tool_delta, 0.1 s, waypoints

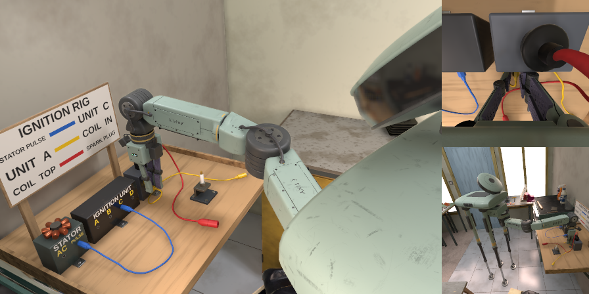R -235 595 858, 0 100 -1, 49 0 87, 16. Camera 648, -3 49 87, 100 6 0

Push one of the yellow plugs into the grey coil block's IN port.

R501501501499502500510
